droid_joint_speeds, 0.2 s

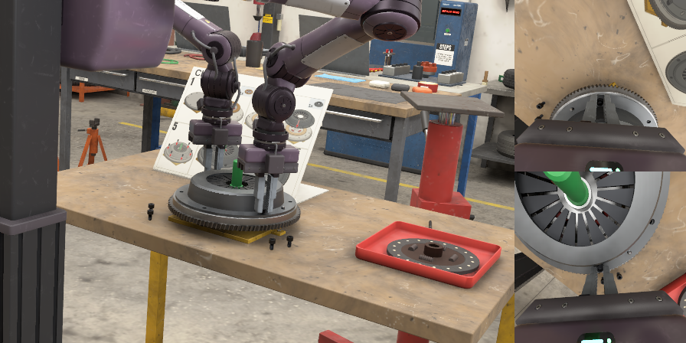R joints 81 52 -115 117 -63 -19 -81, 349 -205 873, 0 0 -100, 79 -61 0, 10. L joints 88 5 -120 79 -60 3 38, 468 6 872, 0 1 -100, 79 -61 0, 12. Torso joints 823. Base. Camera -868 -918 1296, 83 50 -24, 53 -84 9

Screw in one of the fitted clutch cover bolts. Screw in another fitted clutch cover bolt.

[-0.21, 0.03, 0.26, 0.01, -0.15, -0.08, 1.89, 0.77, 0.21, -0.16, -0.34, 0.02, 0.30, 0.25, -1.69, 0.80, 0.000, 0.000, 0.000, 0.00]
